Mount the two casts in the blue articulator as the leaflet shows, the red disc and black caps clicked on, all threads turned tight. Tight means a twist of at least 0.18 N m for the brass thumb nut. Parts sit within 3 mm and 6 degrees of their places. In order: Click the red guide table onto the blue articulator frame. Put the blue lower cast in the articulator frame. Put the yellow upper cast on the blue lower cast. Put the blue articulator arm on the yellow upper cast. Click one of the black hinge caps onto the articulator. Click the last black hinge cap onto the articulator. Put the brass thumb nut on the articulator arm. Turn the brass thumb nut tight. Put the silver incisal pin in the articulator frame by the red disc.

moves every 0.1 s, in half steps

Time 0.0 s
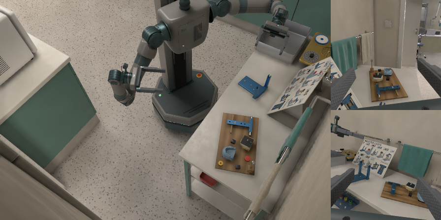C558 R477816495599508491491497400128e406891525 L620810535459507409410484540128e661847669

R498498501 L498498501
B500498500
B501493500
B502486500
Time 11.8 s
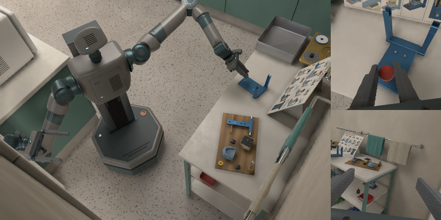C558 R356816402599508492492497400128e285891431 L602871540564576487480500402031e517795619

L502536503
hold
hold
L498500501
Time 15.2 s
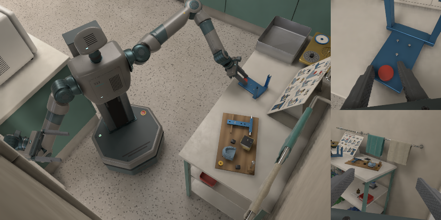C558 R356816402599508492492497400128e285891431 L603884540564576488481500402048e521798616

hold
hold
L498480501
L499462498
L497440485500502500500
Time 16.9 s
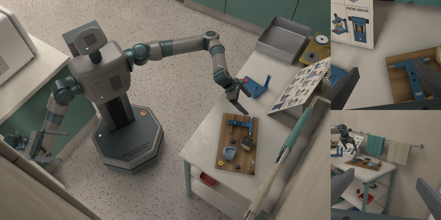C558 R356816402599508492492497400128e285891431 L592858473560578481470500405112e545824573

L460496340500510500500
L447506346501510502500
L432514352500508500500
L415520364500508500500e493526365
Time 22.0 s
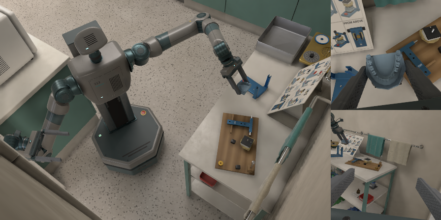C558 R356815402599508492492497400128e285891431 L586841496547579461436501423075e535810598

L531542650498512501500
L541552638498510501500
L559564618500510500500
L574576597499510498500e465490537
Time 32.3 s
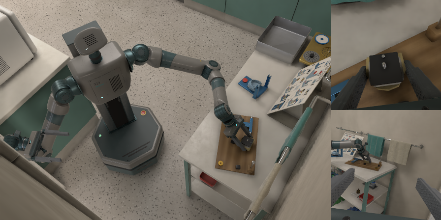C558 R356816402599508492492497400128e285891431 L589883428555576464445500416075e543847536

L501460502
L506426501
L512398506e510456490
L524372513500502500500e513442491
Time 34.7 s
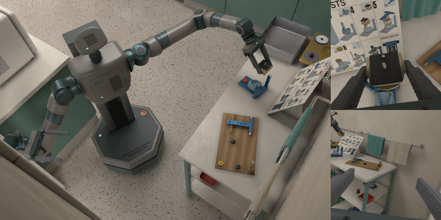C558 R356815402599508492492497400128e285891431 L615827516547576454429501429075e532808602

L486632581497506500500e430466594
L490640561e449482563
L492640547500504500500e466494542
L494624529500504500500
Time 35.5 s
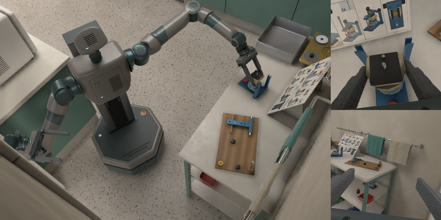C558 R356816402599508492492497400128e285891431 L614865527545575452427500432075e521804617

L497508502
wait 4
L497494500
L496494498
hold
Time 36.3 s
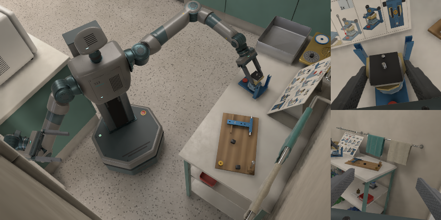C558 R356816402599508492492497400128e285891431 L614865527545575452427500432075e521804616

hold
hold
L497502502
L497510502
L497516502
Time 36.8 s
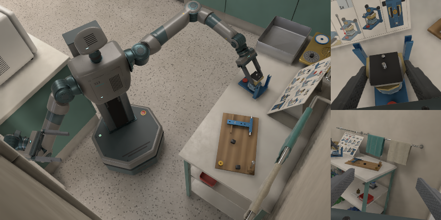C558 R356816402599508492492497400128e285891431 L613866527545575452427500432075e521804616

L497516500
L497514500
L497512500
L497508502500502500500
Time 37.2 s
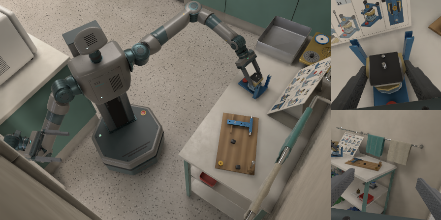C558 R356816402599508492492497400128e285891431 L613869527545575452427500432075e521804616

L497504502
L497502502
hold
L497500500
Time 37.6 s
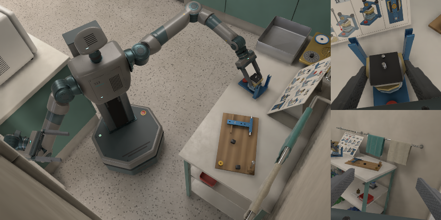C558 R356815402599508492492497400128e285891431 L613871527544576452426500432075e521804616

hold
hold
hold
L498498501500500500517
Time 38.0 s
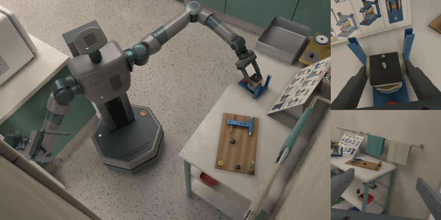C558 R356816402599508492492497400128e285891431 L613871527544575452426500432076e521804616

hold
hold
hold
L498486501
L497468502500498500500
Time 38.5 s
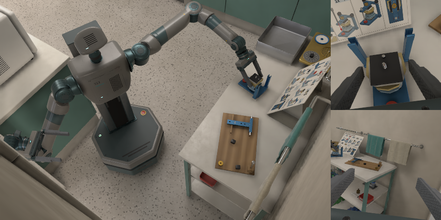C558 R356816402599508492492497400128e285891431 L613871527544576452426500432092e522804616

L491440501
L482414498500494500500
L462394498499492498500e479484519
L438388495499488498500e469480529
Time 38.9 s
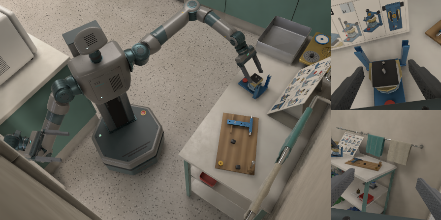C558 R356816402599508492492497400128e285891431 L611858527546576453428500430092e519802618

L411390492498486497494e461476535
L385400486498482497500
L367414482497480495476
L353432477495476496500
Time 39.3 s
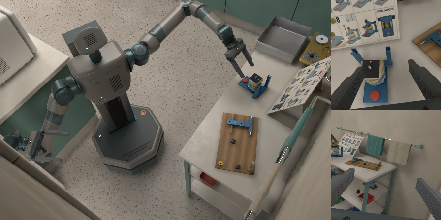C558 R356815402599508492492497400128e285891431 L593841525552574457436501423092e512797624

L356452470495476496472e477484516
L366472463496478498500
L390492456497482500500
L417510449499484498500
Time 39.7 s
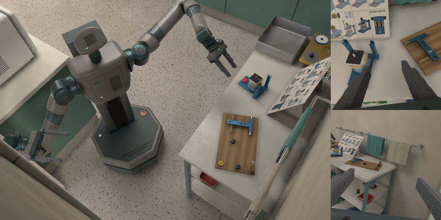C558 R356816402599508492492497400128e285891431 L571835519560571463447500415064e510795625

L445528433500484500500
L473544416501482502500
L497556399501480504500
L519564386502478506500
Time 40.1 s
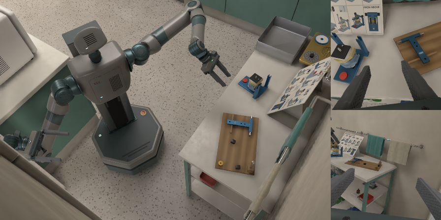C558 R356816402599508492492497400128e285891431 L565841505563572470456500410064e526802610

L534566378502478506500
L543568371502478506500
L549568369501478504500e564612317
L552570370502480503500
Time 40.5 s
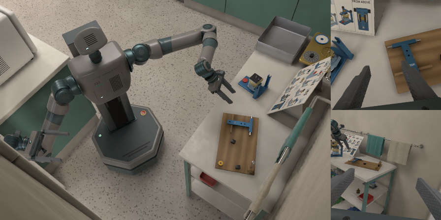C558 R356816402599508492492497400128e285891431 L572853483563575479469499405064e543822579

L552566380501484502500
L544560400502488499500
L534552424500492497500
L522542452
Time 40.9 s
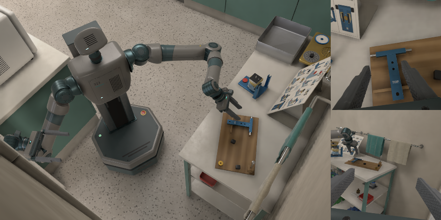C558 R356816402599508492492497400128e285891431 L580864465563576485477500403064e546834557

L513530474499498498500
L507516490
hold
L501500502499500498500
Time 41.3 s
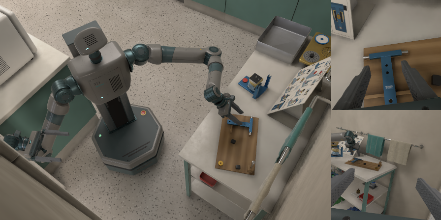C558 R356816402599508492492497400128e285891431 L582868461564576486478500402064e546836553

hold
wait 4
L501498502
hold
hold
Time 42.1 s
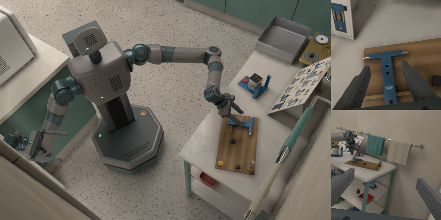C558 R356816402599508492492497400128e285891431 L582869461564575486478500402064e546836554

hold
L506518501500500500479
L514538500
L520554498500502500500
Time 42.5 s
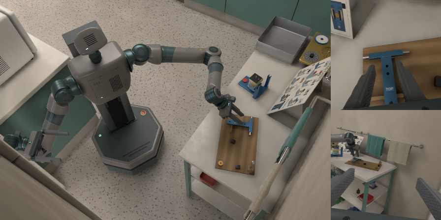C558 R356816402599508492492497400128e285891431 L584872461564575486478500402043e546837554

L524558495
L521554495
L518544497
L509528499
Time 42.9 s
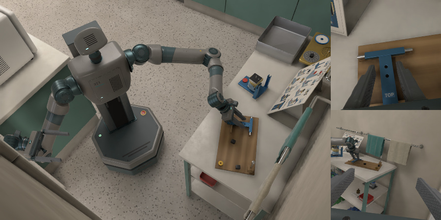C558 R356816402599508492492497400128e285891431 L588882460564576485477500403043e545840555

hold
hold
hold
hold
L501498502500500500460
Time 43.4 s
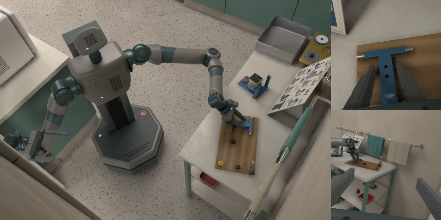C558 R356816402599508492492497400128e285891431 L588883460564575485477500403043e545841555

L501498502500500500460
L500498503500500500473
L498498501
L498488501
L497470502
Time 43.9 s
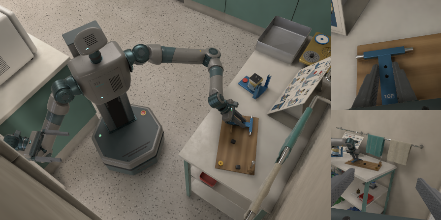C558 R356816402599508492492497400128e285891431 L588883460564576485477500403027e545841555

L493444510500502500500
L486422525500504500500
L472410550500508500500
L455404578500512500500
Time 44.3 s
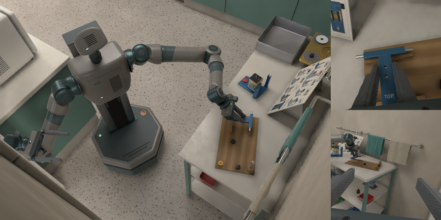C558 R356816402599508492492497400128e285891431 L586872464563576484475500403027e546836558

L444408604500516500500
L436412621500520500500
L432420632501522502500
L431422635501524502500
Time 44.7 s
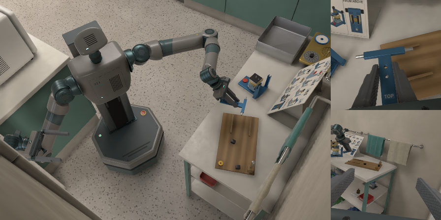C558 R356816402599508492492497400128e285891431 L576857483562575477465500406027e542822581

L439420634501526502500e413370675
L451416631501526502500e392376670
L471416619498524501500
L496422598498520501500
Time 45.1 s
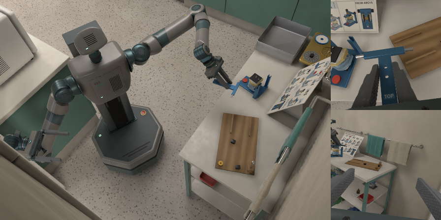C558 R356815402599508492492497400128e285891431 L567843504558575468451500413027e525800610

L524434579498518501500
L551446562500518500500
L579464552500518500500
L607484547499520498500
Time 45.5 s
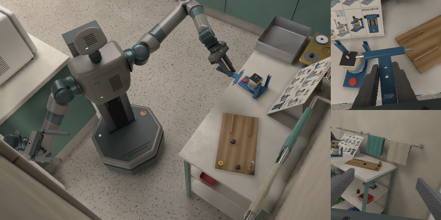C558 R356816402599508492492497400128e285891431 L574834516553576462441500419027e513794622

L631506542499520498500
L645526539499520498500e522530487
L646544533500518497500
L639560529500516497500
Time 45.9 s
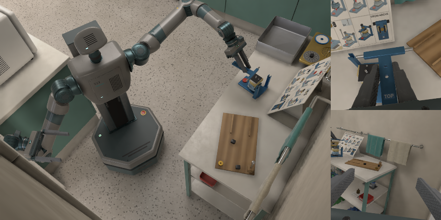C558 R356816402599508492492497400128e285891431 L598837523547576455432499427027e516797621

L614568522500512497500
L582570515500508497500
L547564508
L521554505
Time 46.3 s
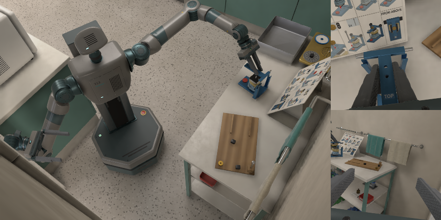C558 R356815402599508492492497400128e285891431 L614849526545575452427499432027e521802616

L504536502
L498518501
hold
L497498502500502500500
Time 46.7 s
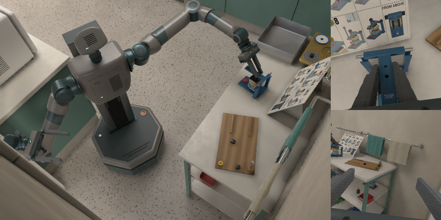C558 R356816402599508492492497400128e285891431 L615854526545575452427500431027e522802615

hold
hold
L497496500
hold
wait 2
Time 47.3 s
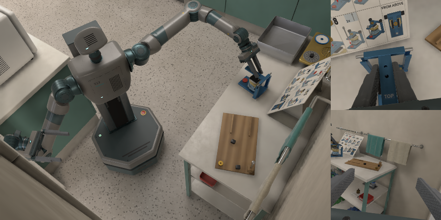C558 R356816402599508492492497400128e285891431 L615854526545575452427500432027e522802615

L496496498
hold
hold
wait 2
L497500502
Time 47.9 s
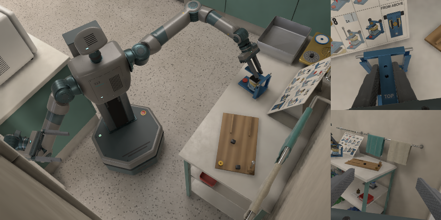C558 R356816402599508492492497400128e285891431 L615854526544575452427500432027e522802615

L497504502
L497508502
L496508501
L496508501
